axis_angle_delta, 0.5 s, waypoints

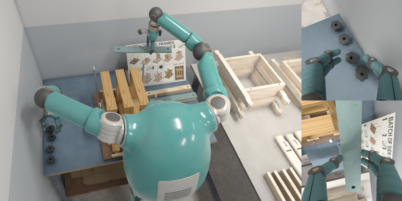R 568 -71 407, 10 3 -99, 98 -15 9, 40, tips 0 -29 145, 12 28 146, -12 28 146. L 341 554 84, -48 29 -83, 51 86 0, 53, tips 0 36 145, 12 -35 146, -12 -34 147. Base. Camera -584 284 1360, 62 -21 -76, -25 -97 7

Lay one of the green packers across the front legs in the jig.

right position: -3.2 9.1 2.0; rotation: -0.23 0.48 0.85 6.6; gripper: 2.5; thumb: 0.0 2.4 -0.8; index: 0.0 -1.9 -0.5; middle: 0.0 -1.9 -0.5
left position: 0.0 0.0 0.0; gripper: 5.4; thumb: 0.0 0.0 0.0; index: 0.0 -0.1 0.0; middle: 0.0 0.0 0.0
base: 0.0 0.0 0.0
